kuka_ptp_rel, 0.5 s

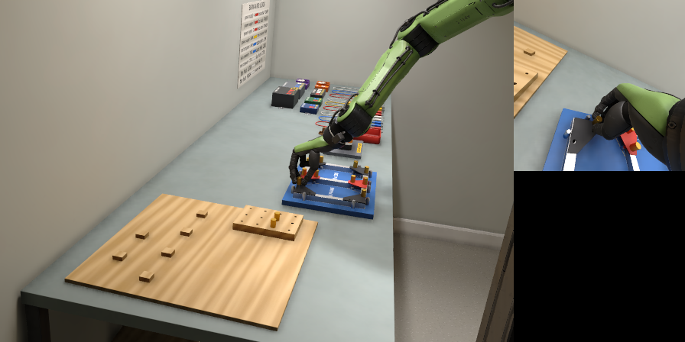R joints -42 55 86 -45 117, 205 -594 54, 9 -4 -100, 21 -98 6, 3, tips 15 38 124, 25 61 126, 6 52 125, -10 43 56. Torso joints 923. Base. Camera 1280 227 592, -69 -63 -36, -70 72 7

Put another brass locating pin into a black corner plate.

GRIP(13.7)
SET_thumb({thumb_x -0.3, thumb_y -5.6, thumb_z 0.2})
SET_index({index_x -0.6, index_y 2.0, index_z -0.6})
SET_middle({middle_x 0.0, middle_y 6.8, middle_z 0.1})
SET_ring({ring_x 0.0, ring_y -1.1, ring_z 5.0})
